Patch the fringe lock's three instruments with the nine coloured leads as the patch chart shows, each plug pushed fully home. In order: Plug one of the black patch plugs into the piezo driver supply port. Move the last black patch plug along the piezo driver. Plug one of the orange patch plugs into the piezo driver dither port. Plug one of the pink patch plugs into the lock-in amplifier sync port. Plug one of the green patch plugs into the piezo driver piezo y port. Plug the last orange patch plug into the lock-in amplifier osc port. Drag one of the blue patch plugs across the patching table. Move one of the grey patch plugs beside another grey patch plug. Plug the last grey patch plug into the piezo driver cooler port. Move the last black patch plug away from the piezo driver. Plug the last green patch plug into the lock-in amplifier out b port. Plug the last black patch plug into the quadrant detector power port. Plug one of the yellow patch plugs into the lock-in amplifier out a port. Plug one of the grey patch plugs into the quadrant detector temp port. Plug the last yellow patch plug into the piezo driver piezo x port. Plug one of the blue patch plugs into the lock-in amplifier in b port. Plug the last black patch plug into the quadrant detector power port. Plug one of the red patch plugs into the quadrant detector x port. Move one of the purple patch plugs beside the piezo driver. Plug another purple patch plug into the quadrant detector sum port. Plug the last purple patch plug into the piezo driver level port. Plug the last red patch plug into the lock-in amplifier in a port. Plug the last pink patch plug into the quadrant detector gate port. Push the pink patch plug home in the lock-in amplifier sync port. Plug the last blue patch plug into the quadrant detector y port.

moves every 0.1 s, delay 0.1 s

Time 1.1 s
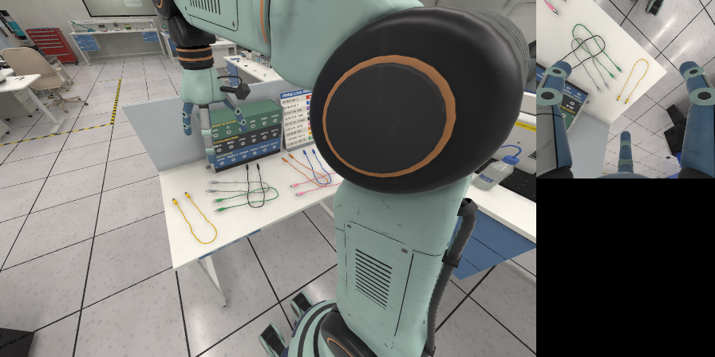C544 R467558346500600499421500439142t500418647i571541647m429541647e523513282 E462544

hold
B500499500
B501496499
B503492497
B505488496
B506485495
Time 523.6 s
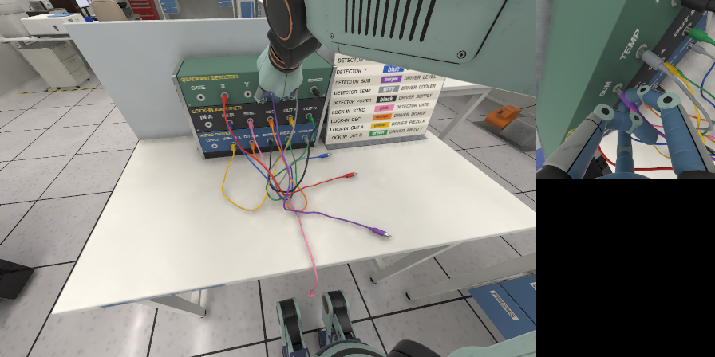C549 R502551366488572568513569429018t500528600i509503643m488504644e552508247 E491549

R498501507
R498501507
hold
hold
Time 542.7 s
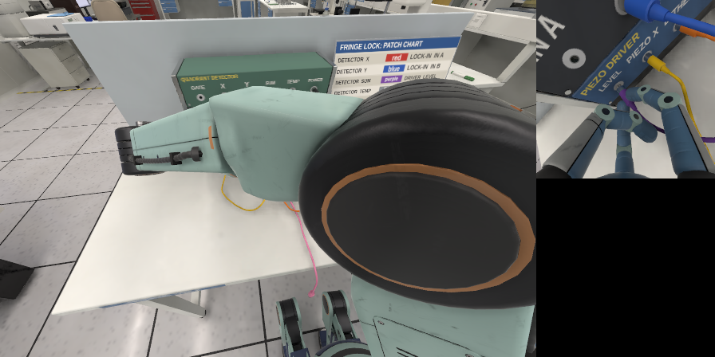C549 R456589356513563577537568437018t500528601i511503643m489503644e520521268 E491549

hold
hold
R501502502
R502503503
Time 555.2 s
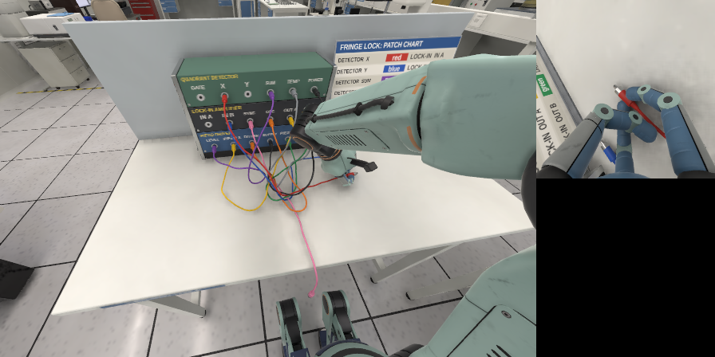C549 R561602343563576518427565480018t500528603i511503644m489503644e547511260 E491549

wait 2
R500498499
R500496498
R500493497
R500491497
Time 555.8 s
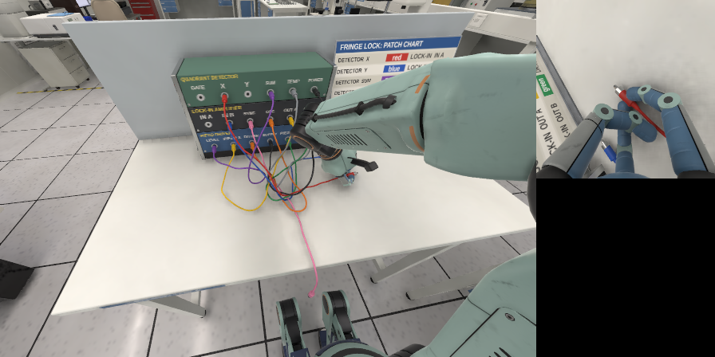C549 R561601342563576518427565480019t500528603i511504644m489504645e547511258 E491549

R500489496500499500500
R500485494
R496472486500496500500
R492460479500493500500
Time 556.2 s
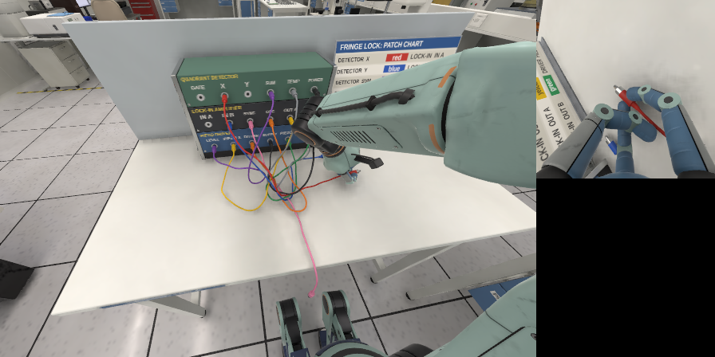C549 R561592339562576520427565477018t500528603i511504644m489504645e549509251 E491549

R488455474499490500500
R484455474499487501500
R478457475499483501500
R473459477499479501500
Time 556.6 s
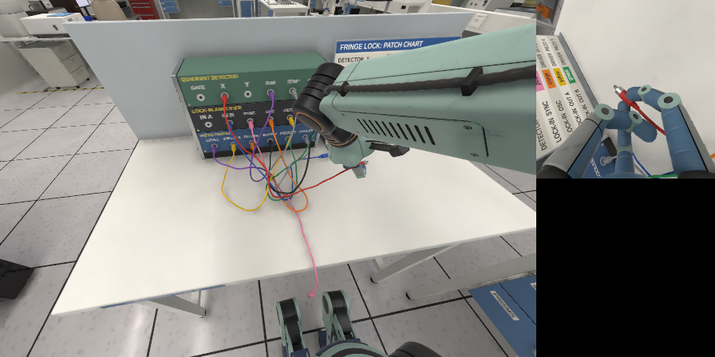C549 R555575329557577529432564466019t500528603i511504644m489504645e559507233 E491549

R467462480499474501500
R462467483498471500500
R458471486499468500500
R455473489500466501500
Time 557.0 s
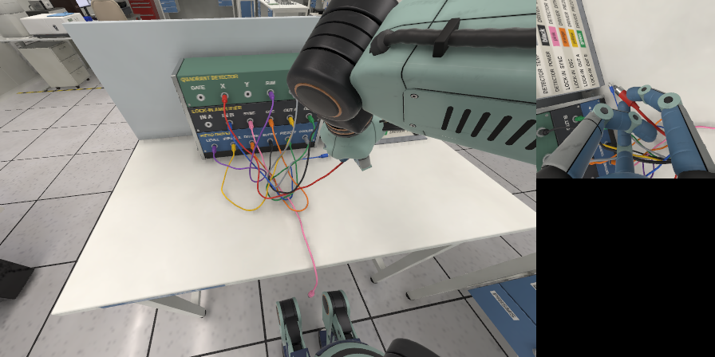C549 R539559322541577548450563441019t500528603i511504644m489504645e574509227 E491549

R452477491499465501500
R451483494499467500500
R448489498499468500500
R446494501499468501500
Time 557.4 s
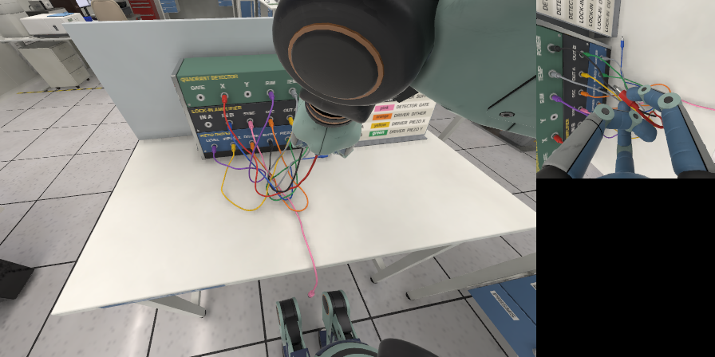C549 R518550318513578561485563424019t500528603i511504644m489504645e581511231 E491549

R444498502499469501500
R446500503500471501500
R445503505502475499500
R445505507503481497500
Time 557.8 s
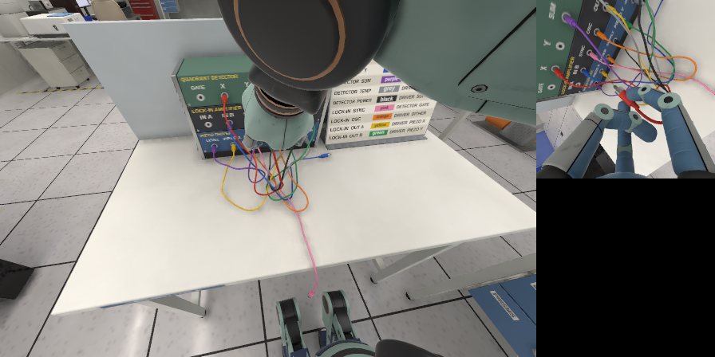C549 R494549319487578561519562424019t500528603i511504644m489504645e575509237 E491549

R445510510503488493500
R446514512504494490500
R445517513505499489500
R449518516507502489500
